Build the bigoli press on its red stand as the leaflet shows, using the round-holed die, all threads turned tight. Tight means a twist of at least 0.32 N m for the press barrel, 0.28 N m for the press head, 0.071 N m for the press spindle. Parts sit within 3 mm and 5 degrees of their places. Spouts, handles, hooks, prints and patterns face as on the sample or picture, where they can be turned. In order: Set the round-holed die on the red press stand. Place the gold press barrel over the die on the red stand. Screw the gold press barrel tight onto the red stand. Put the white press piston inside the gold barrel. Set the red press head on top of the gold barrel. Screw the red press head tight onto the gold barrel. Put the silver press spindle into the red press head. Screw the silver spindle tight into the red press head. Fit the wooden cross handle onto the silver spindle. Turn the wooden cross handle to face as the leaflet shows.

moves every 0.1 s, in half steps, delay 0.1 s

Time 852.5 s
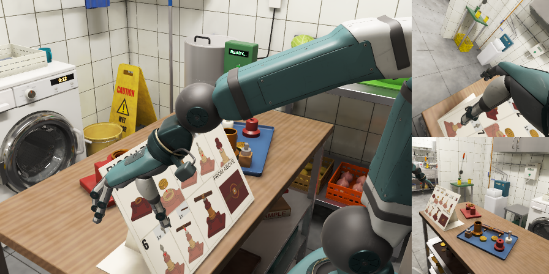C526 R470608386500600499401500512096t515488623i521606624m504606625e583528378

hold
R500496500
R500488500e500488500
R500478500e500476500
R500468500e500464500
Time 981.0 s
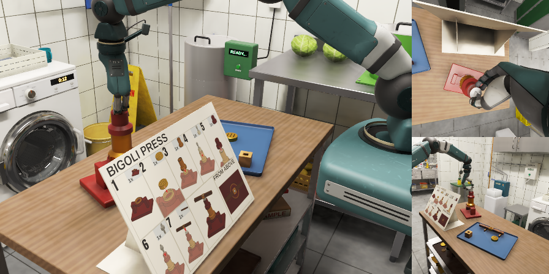C526 R448591484481579558522561424029t515524625i521567625m504569626e532513450

R500500500500504500500t501511497i499495498m500495498
R496500500499530502500t501510499i500496499m500496499
R492500499499560504500t501509498i500495499m500495498
R487500501499588504500t501510498
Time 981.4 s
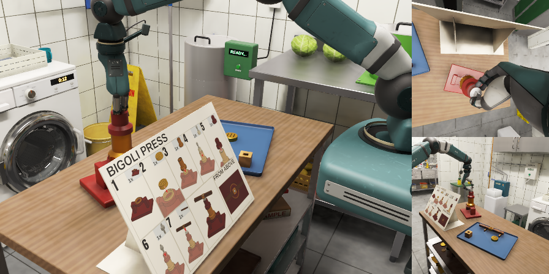C526 R448591484486579560515561422027t515525624i521566625m504569626e531514450

R483500504498606506500t501511497i499493498m500493498
R484500507496614505500t501512497i499492498
R487500510495616507500t501512497
R490502515495616507500t500513497i500491497
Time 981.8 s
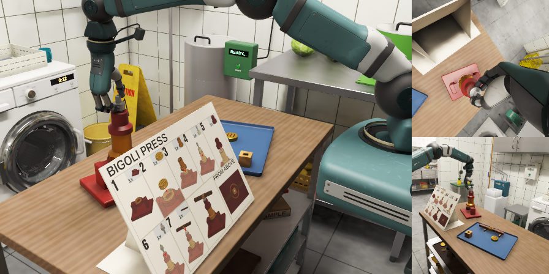C526 R446591484526580553458559432026t515527624i521566625m503568625e527523452

R493502517494616504500t500514496i500490497m501493498
R497502518494618504500t500514496i500489497
R499502519492618503500t501515496m501492498
R503502520492616503500
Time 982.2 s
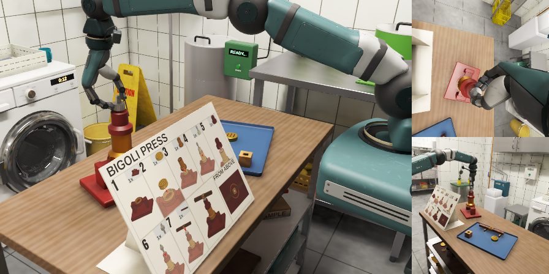C526 R445591485553583514418555486024t515528624i522565625m504568625e525530456

R507502520493616502500t501516495i499488496m501491497
R510502517491618501500
R514502514492618499500
R515500510492616499500
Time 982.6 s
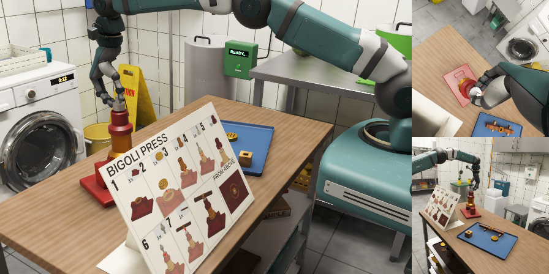C526 R445591487542584465433554551023t516528624i522565625m504567625e527526460

R516500508492616499500
R517500505493616497500
R519500501493618497500t499518495i499490497m501493498
R519500497494618498500
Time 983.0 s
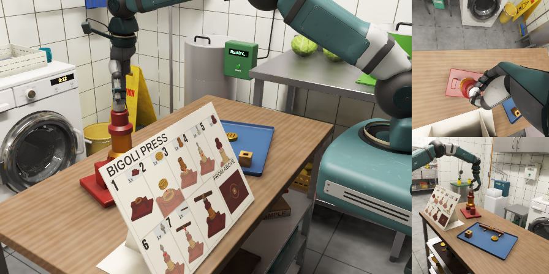C526 R447592488494581441501559581024t516526624i522564624m504566625e534515459

R517498494495616496500
R514498491495606496500
R511498489497596497500
R509498488499586497500
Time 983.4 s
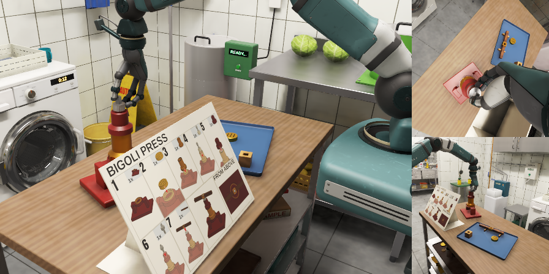C526 R448592487457580457555561558025t516526624i522564625m504567625e537510457

R506498490498580499500
R504500489500578500500
R503500486500574500500
R503500486500564500500t506521494i499493498
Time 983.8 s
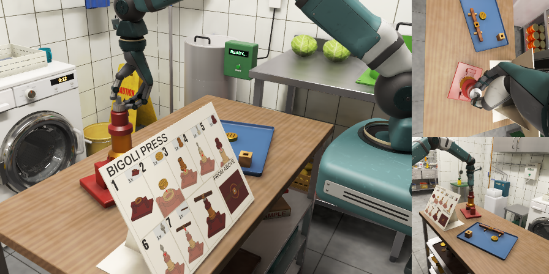C526 R449592487441580488579560515025t510525624i522563624m505568625e538508454

R500500489500550500500
R499500491501528503500t511521494
R499500497501510503500
hold
